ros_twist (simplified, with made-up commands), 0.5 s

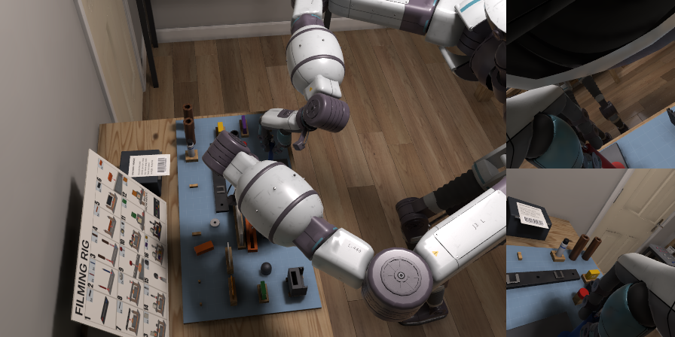R 644 -106 117, 6 -7 -100, 67 -74 9, 3, tips 21 45 153, 34 68 155, 9 70 155. L 652 101 119, -9 0 -100, 100 0 -9, 3, tips 22 -46 153, 34 -71 155, 8 -68 154. Base. Camera 828 760 1167, -9 -60 -79, -99 13 1

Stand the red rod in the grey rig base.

right_twist: {linear: {x: -0.001, y: -0.005, z: 0.000}, angular: {x: 0.01, y: 0.01, z: 1.23}}
right_gripper: {position: 0.011}
right_thumb: {thumb_x: 0.000, thumb_y: -0.014, thumb_z: 0.000}
right_index: {index_x: 0.001, index_y: 0.013, index_z: 0.000}
right_middle: {middle_x: 0.000, middle_y: 0.013, middle_z: 0.000}
left_twist: {linear: {x: -0.003, y: 0.006, z: 0.000}, angular: {x: 0.02, y: 0.00, z: 1.26}}
left_gripper: {position: 0.011}
left_thumb: {thumb_x: 0.000, thumb_y: 0.014, thumb_z: 0.001}
left_index: {index_x: 0.001, index_y: -0.014, index_z: 0.001}
left_middle: {middle_x: 0.000, middle_y: -0.015, middle_z: 0.000}
cmd_vel: {linear: {x: 0.000, y: 0.000}, angular: {z: 0.000}}
